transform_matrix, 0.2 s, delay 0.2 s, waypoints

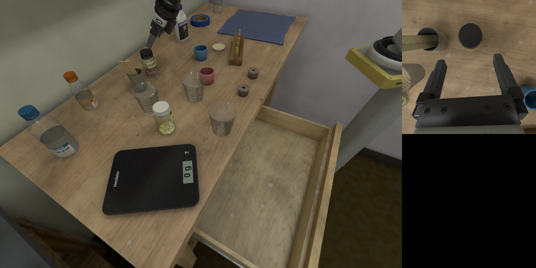R 760 -265 306, 53 -21 -82, -38 -93 0, 68. Camera 685 395 599, -5 -61 -79, -99 15 -5
matrix: 0.760 -0.376 0.530 0.760 -0.309 -0.927 -0.215 -0.265 0.572 -0.001 -0.820 0.306; gripper: 0.068

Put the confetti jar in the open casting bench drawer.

matrix: 0.756 -0.378 0.534 0.771 -0.311 -0.926 -0.215 -0.272 0.575 -0.004 -0.818 0.296
